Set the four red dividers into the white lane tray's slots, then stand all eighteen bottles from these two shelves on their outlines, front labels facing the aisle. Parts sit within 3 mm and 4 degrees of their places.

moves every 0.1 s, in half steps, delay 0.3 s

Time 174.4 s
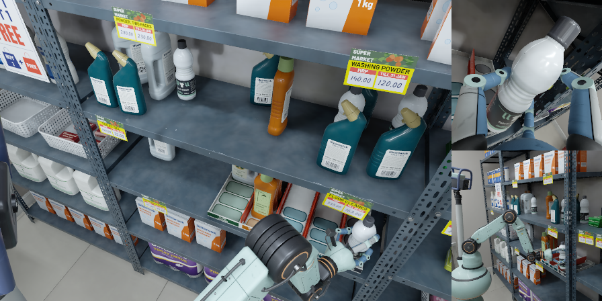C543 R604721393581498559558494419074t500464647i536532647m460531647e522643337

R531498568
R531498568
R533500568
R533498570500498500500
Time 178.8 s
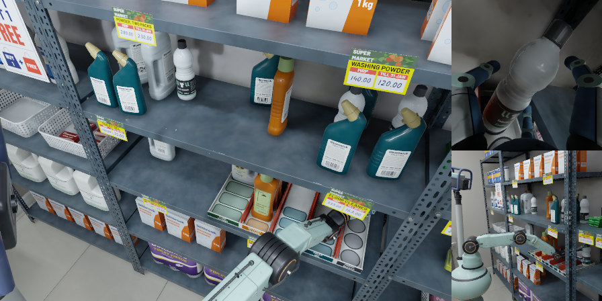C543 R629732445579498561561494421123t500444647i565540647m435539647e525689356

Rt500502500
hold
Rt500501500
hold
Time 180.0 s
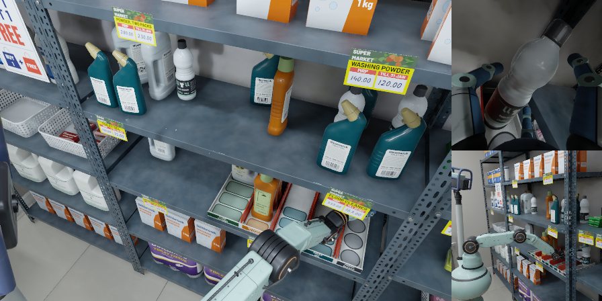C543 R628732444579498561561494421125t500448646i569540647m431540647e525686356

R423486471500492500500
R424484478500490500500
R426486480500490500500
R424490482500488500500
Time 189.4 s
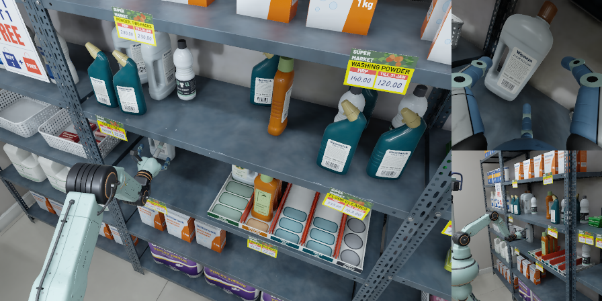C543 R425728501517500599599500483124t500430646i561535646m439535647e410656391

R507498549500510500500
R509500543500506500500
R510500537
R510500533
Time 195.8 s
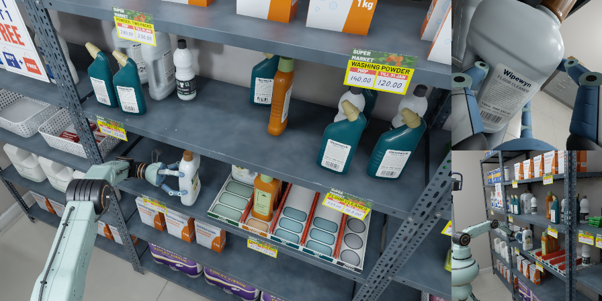C543 R458726456597501476476499403102t500430646i553526645m458523649e399680398

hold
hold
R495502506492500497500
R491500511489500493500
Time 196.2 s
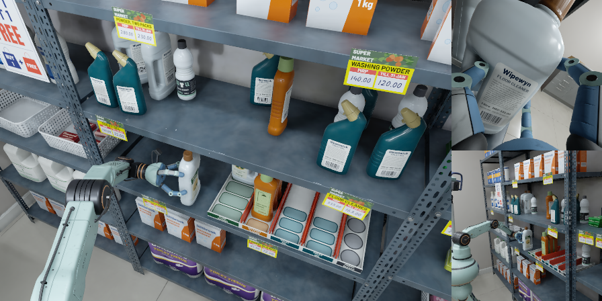C543 R458726456597500476476499403102t500430646i554526645m459523647e399680398

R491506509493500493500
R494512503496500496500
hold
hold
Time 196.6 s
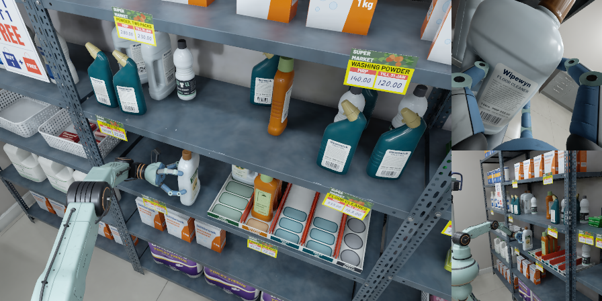C543 R457726458597497476476496403103t500430646i554526645m457523647e398683399

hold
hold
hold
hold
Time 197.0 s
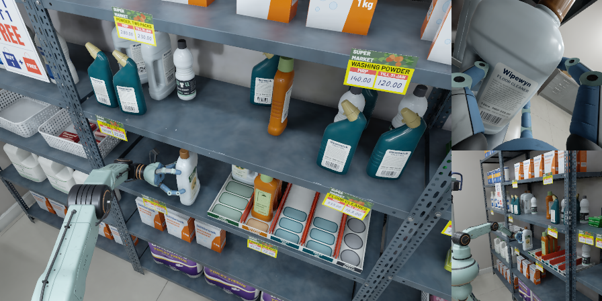C543 R456726458597494476476496403103t500430646i555526645m458522647e398686399

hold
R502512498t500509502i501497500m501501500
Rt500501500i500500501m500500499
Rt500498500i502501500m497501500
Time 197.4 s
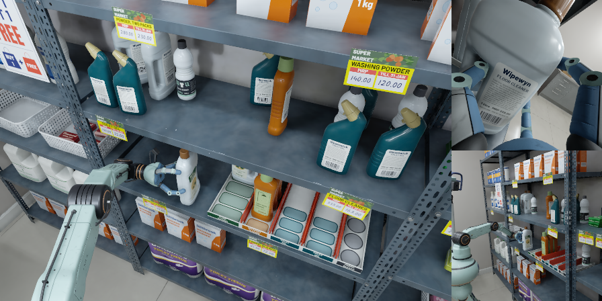C543 R456726458597494476476496403103t500430646i555526645m458522647e398686399

Rt500496499i502501500m495500500
Rt500493499i506505500m484507500
Rt500491500i510510501m474514499
Rt500493501i507509501m481512500
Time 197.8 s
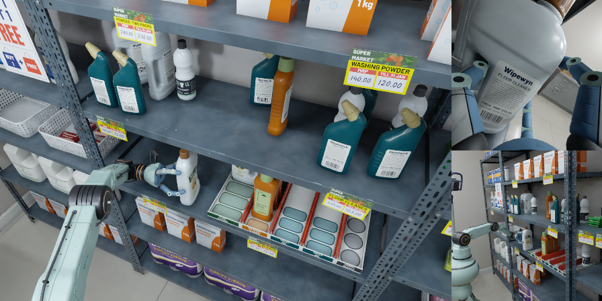C543 R456727458597494476476496403106t500428646i558527645m459524646e398687399

Rt500493500i501504501m491506500
R502502502m500501500
Rt500496497
Rt500496497
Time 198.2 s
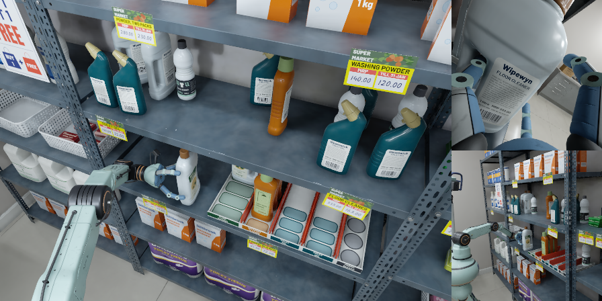C543 R456727458597494476476495403134t500423647i567536646m437535647e398687399

Ri499500500
Rt500495498
hold
hold
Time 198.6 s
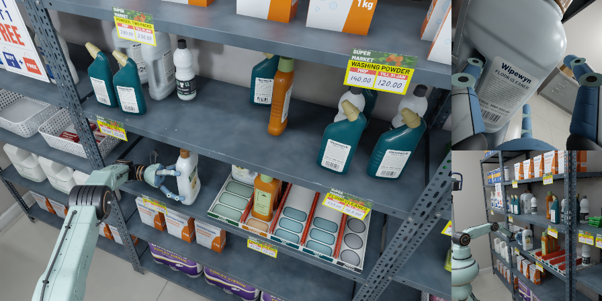C543 R456727458597494476476495403134t500422647i565536647m436536647e398687399

R500502500
R500504498
hold
hold
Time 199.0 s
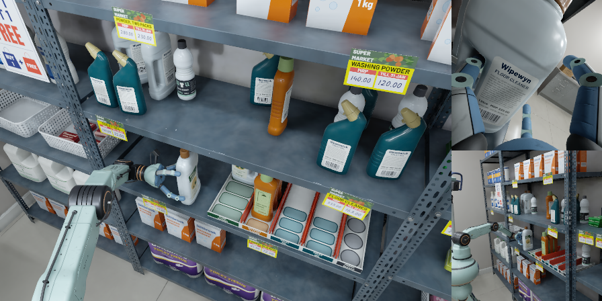C543 R456727458597494476475495403134t500422646i564536647m437536647e398687399

Rt500498500
Rt500499500
hold
R498500498
R498500496t500500501
Rt500503501
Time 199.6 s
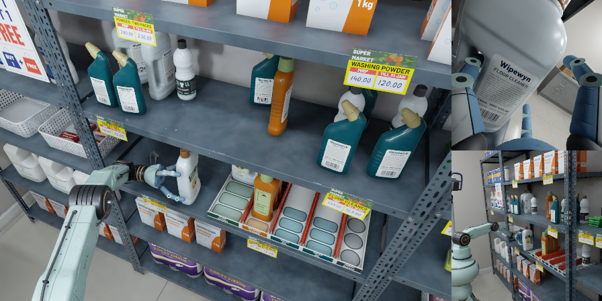C543 R456728458597494476476495403135t500420646i564536647m437536647e398687399

Rt500505501
Rt500506501
Rt500505501
Rt500505501
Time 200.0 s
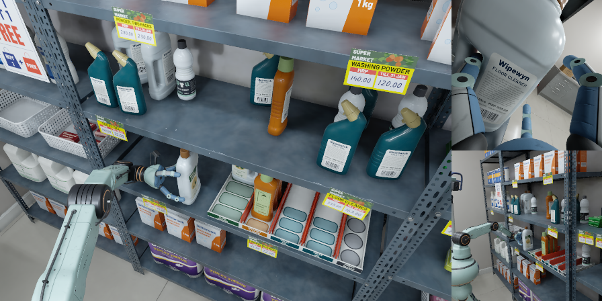C543 R456728457597494476476495403135t500419646i564536647m437536647e398686399

Rt500505501
R500502502
Rt500505501
hold
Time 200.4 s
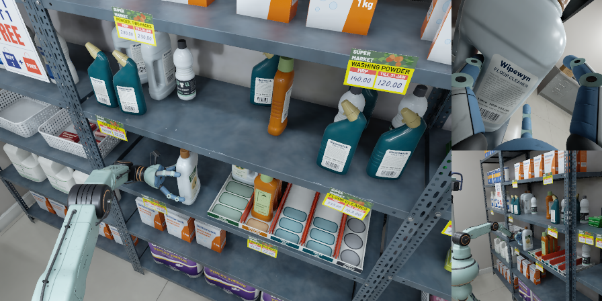C543 R456728457597494476476495403133t500422646i564536647m437536647e398686399

hold
hold
Rt500502501
hold
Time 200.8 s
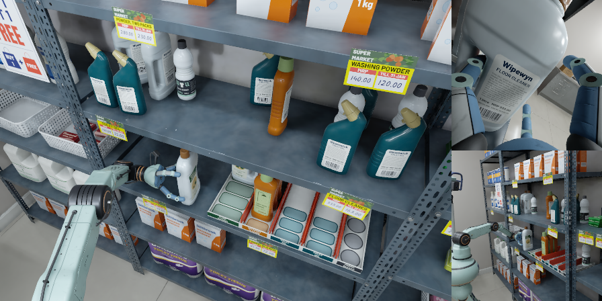C543 R456728458597494476476495403132t500424646i564536647m437536647e398687399

R500500502
R491500511
R478500518
R462500518
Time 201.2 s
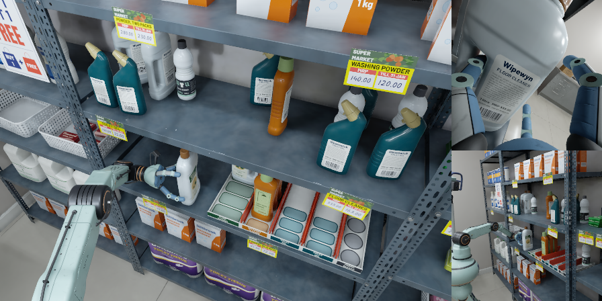C543 R456728458597494476476495403132t500424647i564536647m437536647e398687399

R450498515t500501499
R454492497500496500500
R466480478500492500500t500500499
R475460455500490500500
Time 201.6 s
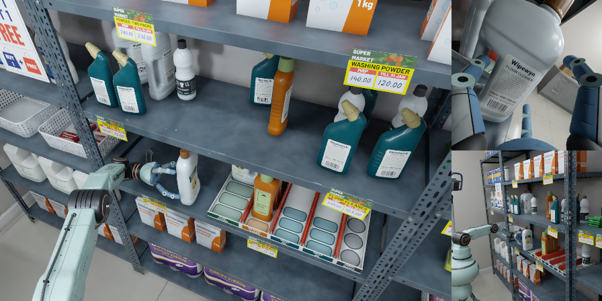C543 R450728461597494476475495403131t500426647i564536647m437536647e395692399

R479446437502492500500
R486438430502494502500
R496434429502496502500
R507434432
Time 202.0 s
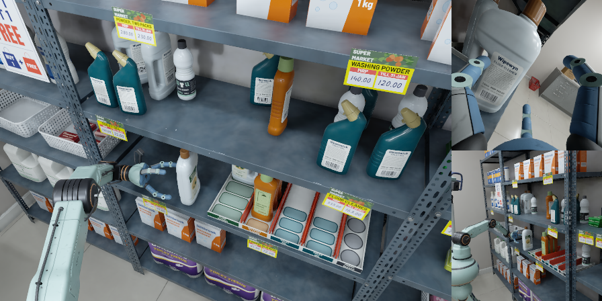C543 R443722455598494482482495402130t500427646i564536647m437536647e390679397

R519438438
R533440437502506502500
R543436434502508502500
R551438435
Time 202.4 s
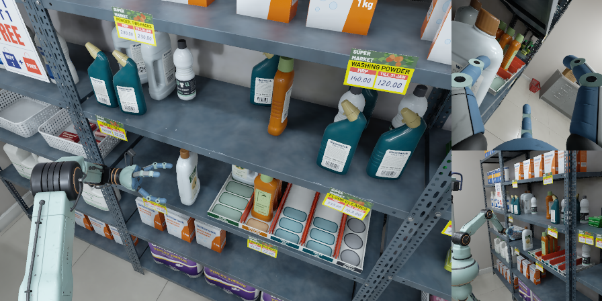C543 R442708440599495486485496401130t500427646i564536647m437536647e390653389

R553440435502506500500
R555440436502508500500
R555440438502508500500
R557440438502508500500
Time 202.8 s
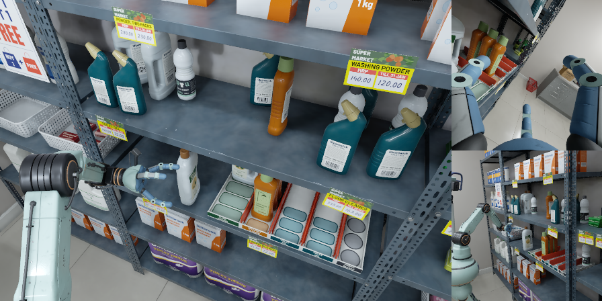C543 R452695425598497483482497402130t500427646i564536647m437536647e396636379

R557440438
R555440438500506502500
R555442438502508502500
R557440436502508500500
